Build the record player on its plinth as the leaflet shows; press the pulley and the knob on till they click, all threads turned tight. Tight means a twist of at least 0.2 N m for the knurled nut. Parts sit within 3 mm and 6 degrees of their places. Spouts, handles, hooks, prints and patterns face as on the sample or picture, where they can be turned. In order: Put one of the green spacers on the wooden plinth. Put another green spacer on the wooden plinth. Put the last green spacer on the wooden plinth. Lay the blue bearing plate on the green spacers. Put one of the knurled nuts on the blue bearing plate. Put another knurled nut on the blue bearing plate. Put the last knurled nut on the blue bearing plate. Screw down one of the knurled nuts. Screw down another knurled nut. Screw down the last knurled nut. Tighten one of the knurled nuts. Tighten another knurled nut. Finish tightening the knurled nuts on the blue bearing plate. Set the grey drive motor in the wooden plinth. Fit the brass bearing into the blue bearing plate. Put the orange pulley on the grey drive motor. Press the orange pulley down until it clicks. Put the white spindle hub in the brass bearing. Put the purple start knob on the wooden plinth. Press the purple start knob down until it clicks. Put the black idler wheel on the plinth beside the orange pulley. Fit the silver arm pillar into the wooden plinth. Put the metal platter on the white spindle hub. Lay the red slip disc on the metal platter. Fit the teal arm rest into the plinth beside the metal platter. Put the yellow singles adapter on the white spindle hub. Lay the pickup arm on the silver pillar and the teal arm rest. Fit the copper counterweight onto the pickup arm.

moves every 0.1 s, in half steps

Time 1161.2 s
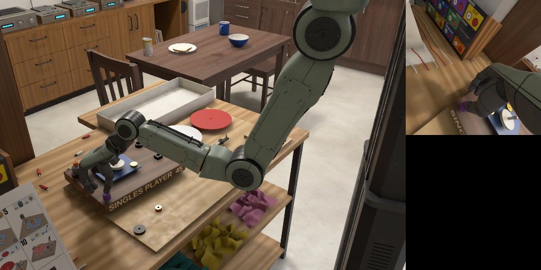C530 R422687491501600499403501524027t519534649i531579650m508580650r487548579e533646462

R544480469t500499500
R538484473
R521494483
hold
hold
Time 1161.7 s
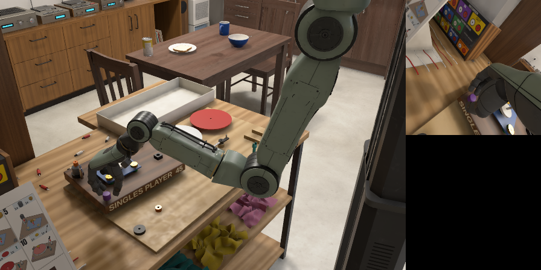C530 R430684485500600500403500524028t519533649i531579650m508580650r487548579e541649459

hold
hold
Rt500495501i499507502m500495497
Rt500482502i497522503m499481483
Rt500466501i493535501m499475464
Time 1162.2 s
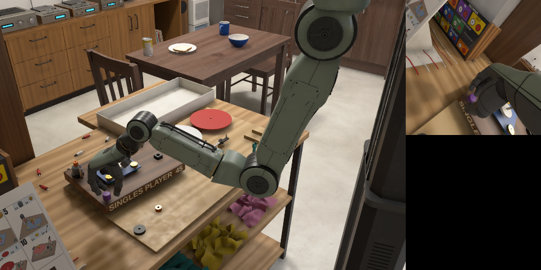C530 R430684485500600500403500524035t519526650i530589652m507571644r487548579e541649459

Rt501463498i494534497m500479454
Rt500473496i493522495m501493462
Ri495510497m501499479
Rm501500491
Rm500500497
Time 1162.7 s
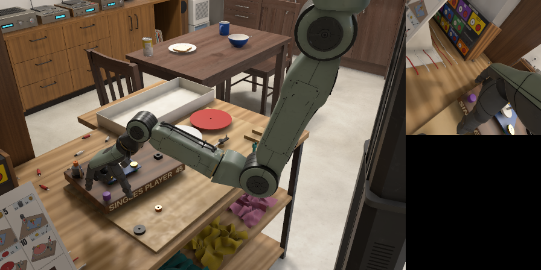C530 R430684485500600500403500524081t519488647i520624649m508552591r487548579e541649459

hold
hold
hold
R519510485500496500500t500504501i499495501
R538524471500492500500t500509502i499490502
R557534458500488500500t501512501i500488501
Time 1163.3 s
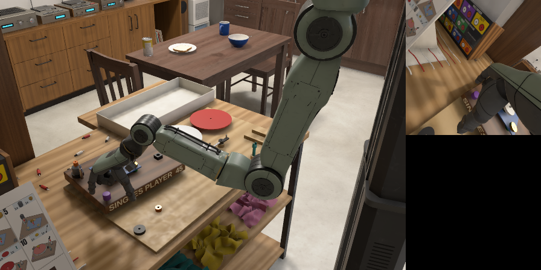C530 R434687482500600500402500521075t519491648i519620649m508552590r487548579e545650458

R570540449500486500500t500512500i500488500
R572542447500486500500t500510500i500489500
R568540449500486500500t500510500i500490500
R555534460500488500500t500509498i500490493
R538524473498492498500t500510492i501490488
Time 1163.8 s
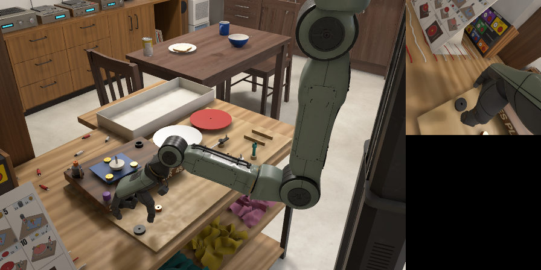C530 R453697469499600501400499508047t520509648i519600648m508552590r487548579e567652452

R519512485498496498500t501511484i502491484
Rt502510483i502494490
Rt501504490i501497493
Rt501504495i501497497
Rt501508497i500498504m500500498r500500499
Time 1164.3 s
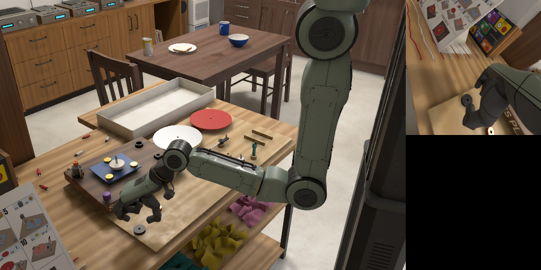C530 R455699467500600500400500507029t522523630i522589631m508552590r487548579e569652451

Rt500500499i500500499m500500499r500500501
Rt500498501i500501499
Rt501507498i502490493m500500498r500501498
Rt501518494i503482492m500500496r500500496
Rt500499500i500501501m500500501r500500501
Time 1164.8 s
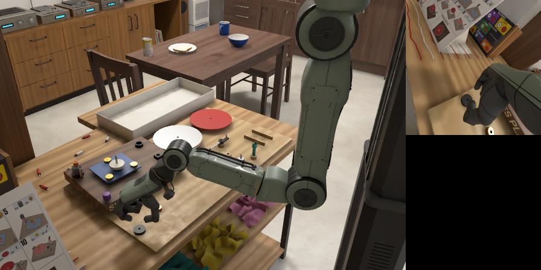C530 R455699467500600500400500507013t523533627i524578627m508553587r487549577e569652451

Ri498509504r500500502
hold
hold
Ri500501500
hold
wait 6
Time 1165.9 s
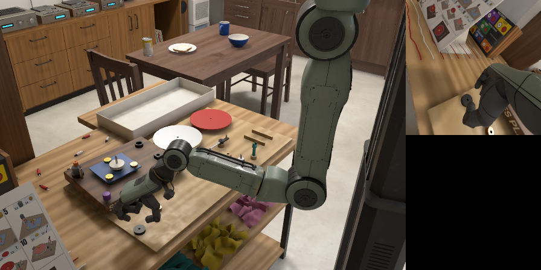C530 R455699467500600500400500507025t522525629i522588631m508552589r487549579e569652451

R500518502
R500534504
R500536504
R500534502
R500530502
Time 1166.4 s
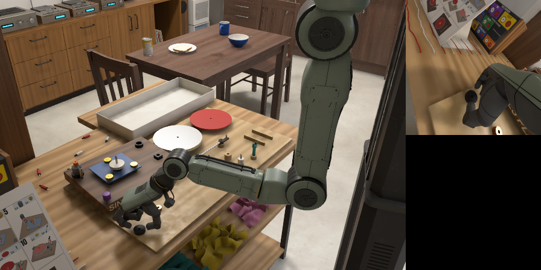C530 R455707468501600500400501507025t522525629i522588631m508552589r487549579e569652451

R502522500
R500512500
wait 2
Rt500502500i500499500
R500500500t500505499i500495500
hold
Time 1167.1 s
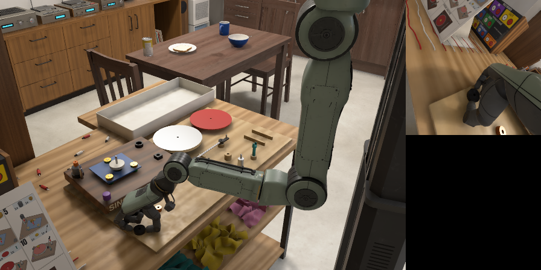C530 R455710468500600500400500507021t522528629i522584630m508552589r487549579e569652451

Rt500504500i500495500
Ri500495500
hold
Rt500498500i500499500
Rt500500499i500498499m500500499r500500499
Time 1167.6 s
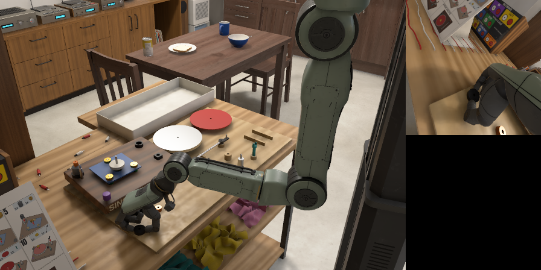C530 R455710468500600500400500507018t522529629i523580631m508552589r487549579e569652451

Rt501503498i501496498m500500496r500500496
Rt501505498
Rt501506499i501495499m500500496r500500496
Rt500505499i501494499m500500496r500500497
R498496502r500500497
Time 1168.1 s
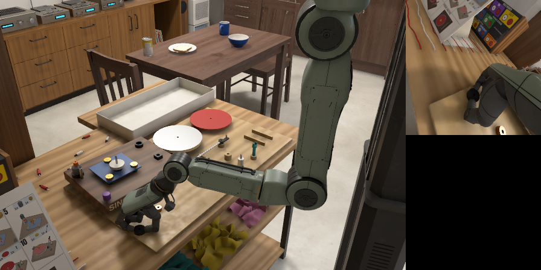C530 R455709468500600500400500507015t523532629i523579630m508553583r487549574e569652451

R485478513500498500500m501500496r500501497
R472458526t500505498m501500496r500501497
R457438537500496500500
R449424546m500500497r500501497
R444420550500496500500
